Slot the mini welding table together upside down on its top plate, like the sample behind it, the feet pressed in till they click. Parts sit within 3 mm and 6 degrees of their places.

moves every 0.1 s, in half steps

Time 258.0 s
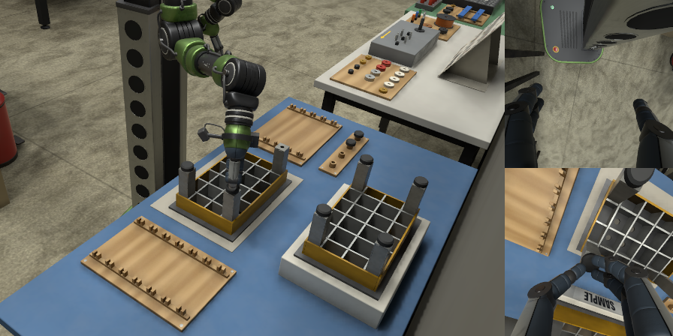C537 R502666459500600500505500600006t500488646i512512647m488510647e462622552 L471685677491599504411490545126t500575645i512426647m488426647e428581691

R499524502t500511496i500492497m500492497
R499528502t500501500i500499500m500501500
R499528502t500501500m500501501
Rt500504499i500500501m500501501
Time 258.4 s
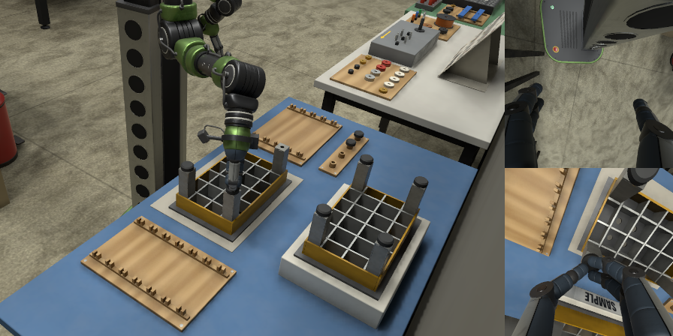C537 R502667459500600499505501600000t500490645i512507645m488505645e462622551 L471686677491599504411490545126t500575645i512426647m488426647e428581691

hold
hold
R499508504t500501499i500502501m500503501
R499492504t500490501i500513503m500514503
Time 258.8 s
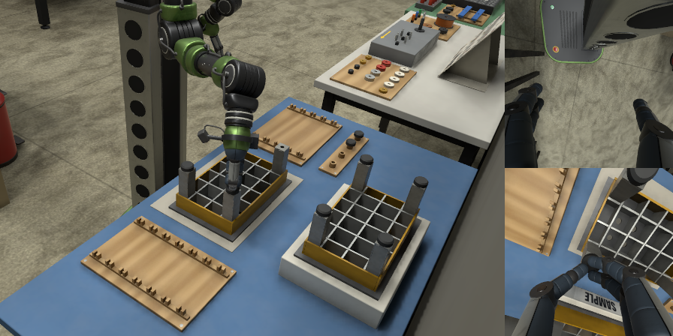C537 R502667459500600499505501600000t500490644i512507645m488505644e462622552 L471686677491599504411490545126t500575645i512426647m488426647e428581691

R500476503t500478501i500520502m500526502
R505464503t500474501i500526502m500524502
R534466514500496500500i500521500m500522500
R567478530500492500500i500512500m500512500
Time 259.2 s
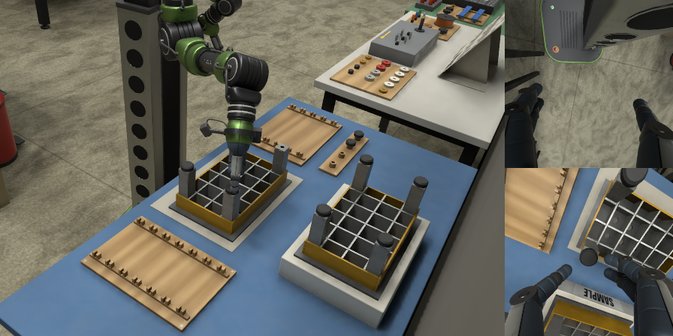C537 R505662460500600500505500600050t500465646i512533647m488532647e463622551 L471685677491599504411490545126t500575645i512426647m488426647e428581691

R601490544500488500500
R620496552500486500500m500502500
R627498560500486500500
R626500567500484500500
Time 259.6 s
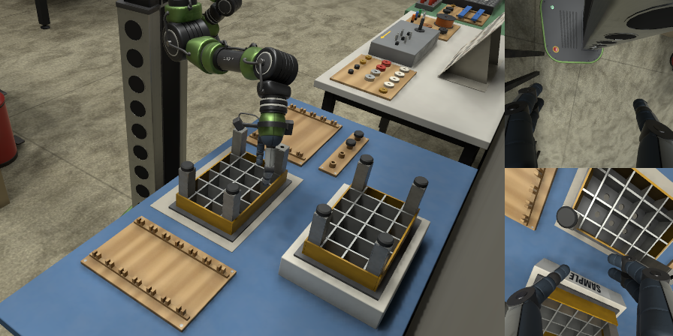C537 R523662468499600500497500600055t500463646i512535647m488536647e467621550 L472685677491599504411490545126t500575645i512426647m488426647e428581691

R621500578501484498500
R614500585501484498500
R606498597501484498500
R597498605501484498500
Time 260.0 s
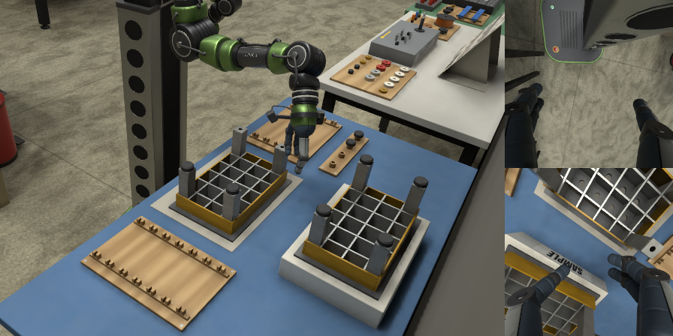C537 R542662482499600500488500599055t500463646i512535647m488536647e471620550 L472685677491599504411490545126t500575645i512426647m488426647e428581691

R590500612501484498500
R585500616501484498500
R582500616500486500500
R582500616500486500500
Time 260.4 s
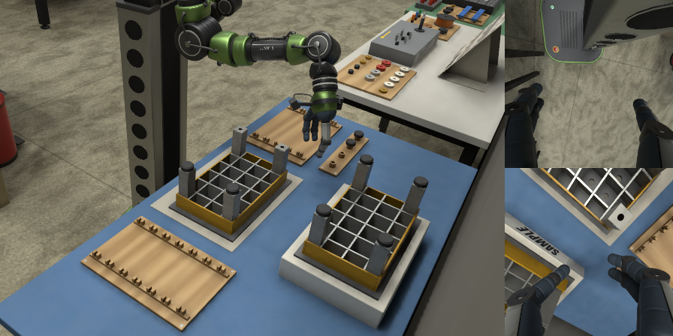C537 R555662500500600499480500598055t500463646i512535647m488536647e474620553 L472685677491599504411490545126t500575645i512426647m488426647e428581691

R584498618500486500500
R582500619501484498500
R581500618503484500500
R581500618503484500500
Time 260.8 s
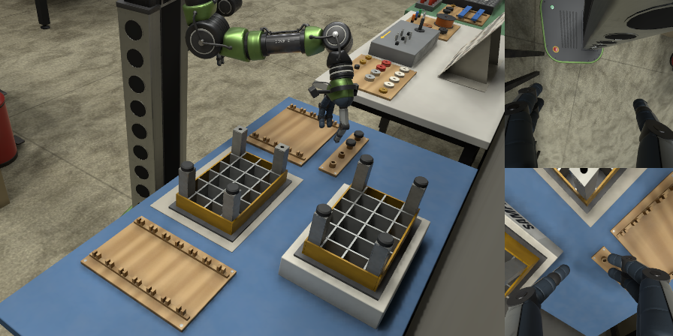C537 R569662519500600499472500596055t500463646i512535647m488536647e480619556 L472685677491599504411490545126t500575645i512426647m488426647e428581691

R581500618503484500500
R581498618501484498500
R581498618501484498500
R582498616500486500500
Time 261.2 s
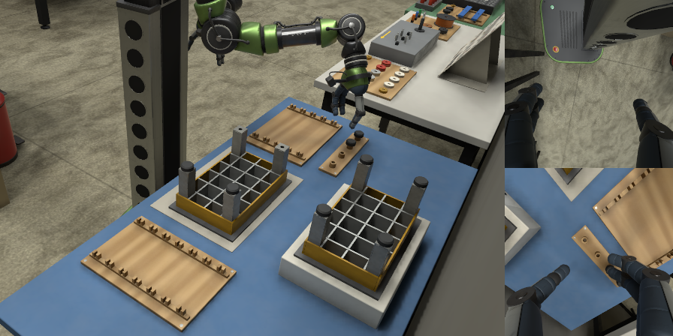C537 R582662538500600500463500593055t500463646i512535647m488536647e489617559 L472686677491599504411490545126t500575645i512426647m488426647e428581691

R580502615500486500500
R576510610501486498500
R562532593501488498500
R545554568501490498500
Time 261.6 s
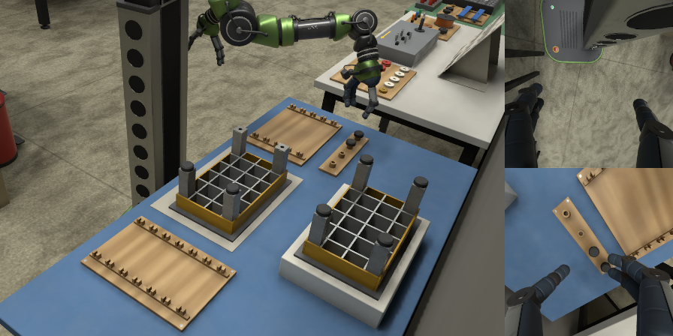C537 R594665555500600499457500590055t500463646i512535647m488536647e500612565 L472686677491599504411490545126t500575645i512426647m488426647e428581691

R526570540
R512576518
R503576507
R499576502
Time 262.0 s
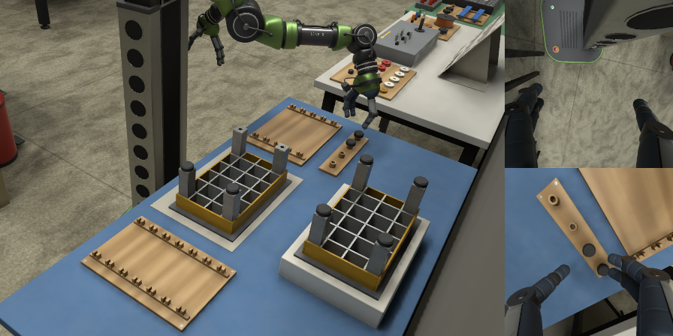C537 R597677559500600500455500589055t500463646i512535647m488536647e504610567 L472686677491599504411490545126t500575645i512426647m488426647e428581691

R497574500
R498570499
R498556499
R498538499
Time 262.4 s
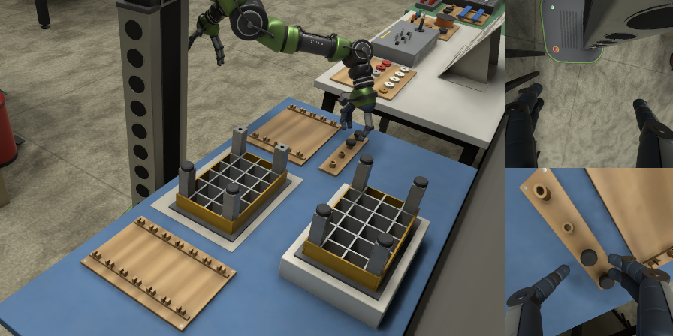C537 R597688559500600500455500589055t500463646i512535647m488536647e506608567 L472686677491599504411490545126t500575645i512426647m488426647e428581691

R498520499
hold
hold
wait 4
R497500498
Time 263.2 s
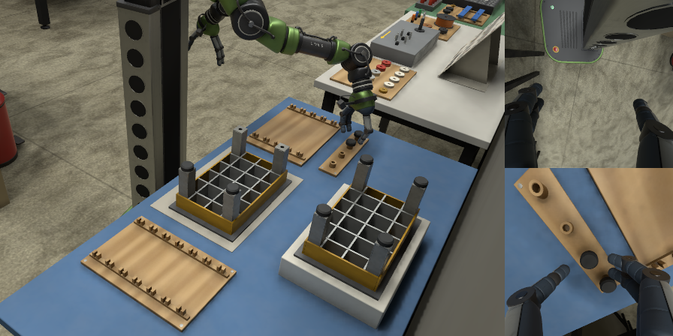C537 R597690559500600500455500589055t500463646i512535647m488536647e507608567 L472686677491599504411490545126t500575645i512426647m488426647e428581691

hold
hold
hold
hold
R497512500t500505500i500495500m500495500
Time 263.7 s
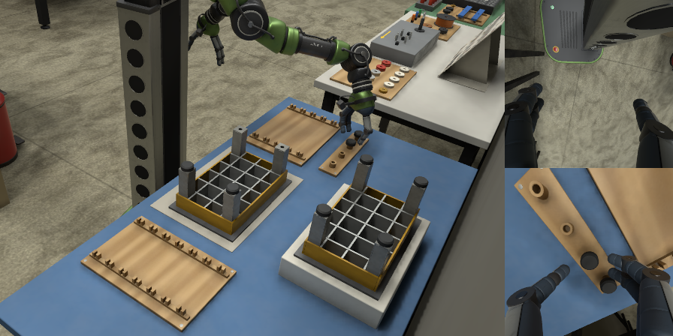C537 R596690558500600500455500589055t500463646i512535647m488535647e506608567 L472686677491599504411490545126t500575645i512426647m488426647e428581691

R496524499
R496530499t500505500i500495500m500495500
R498528499t500505500i500495500m500495500
R498520499t500505500i500495500m500495500
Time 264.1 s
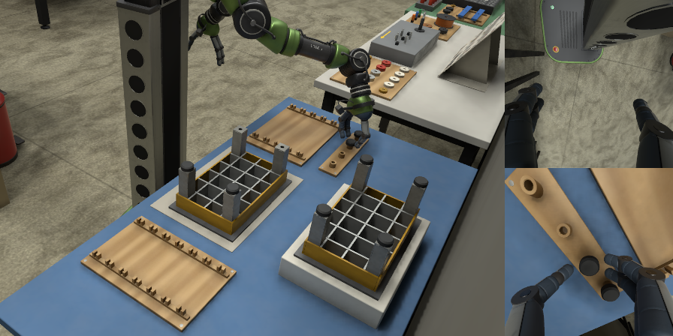C537 R596694558500600500455500589043t500470646i512529647m488530647e508607567 L472686677491599504411490545126t500575645i512426647m488426647e428581691

R498512499t500505500i500495500m500495500
Rt500505500i500495500m500495500
Rt500505500i500495500m500495500
Rt500505500i500495500m500495500
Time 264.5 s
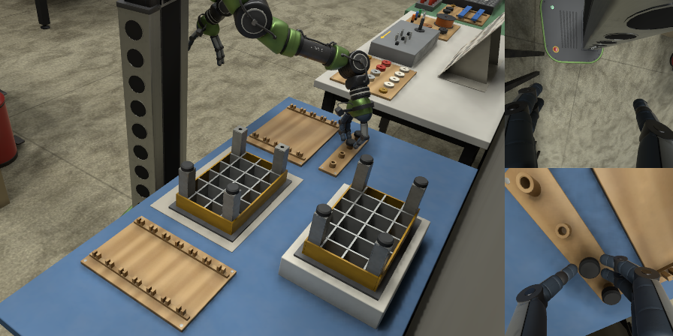C537 R596695558500600500455500589031t500476646i512524647m488524647e509607567 L472686677491599504411490545126t500575645i512426647m488426647e428581691

Rt500505500i500495500m500495500
Rt500505500i500495500m500495500
Rt500501500i500495500m500499500
Ri500498500
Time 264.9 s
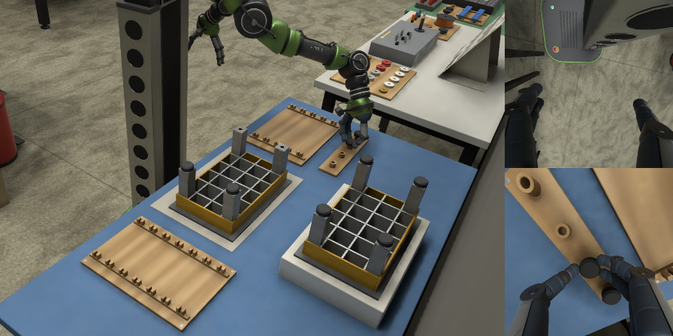C537 R596695558500600500455500589026t500478646i512520647m488522647e509607567 L472686677491599504411490545126t500575645i512426647m488426647e428581691

Rt500512496i500492497m500491497
R500496500t500523491i500485494m500483494
R500490500t500524489i500484493m500482493
R500480500t500520491i500485494m500483494
